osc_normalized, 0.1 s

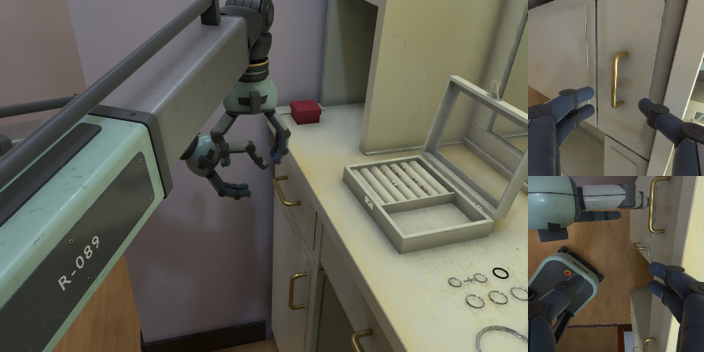R 668 -29 889, 0 0 -100, 71 -71 0, 74, tips 0 -46 146, 12 45 147, -12 45 147. L 744 20 785, 58 -57 -59, 42 -41 81, 50, tips 0 35 145, 12 -33 147, -12 -33 147. Camera 99 -402 1287, 72 44 -54, 52 -85 0

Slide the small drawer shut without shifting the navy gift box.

[0.000, 0.000, 0.000, 0.000, 0.000, 0.000, -0.17, 0.000, 0.000, 0.000, 0.000, 0.000, 0.000, 0.000, 0.000, 0.000, -0.005, 0.008, 0.005, 0.000, 0.000, 0.000, 0.21, 0.000, 0.000, 0.000, 0.000, 0.000, 0.000, 0.000, 0.000, 0.000]
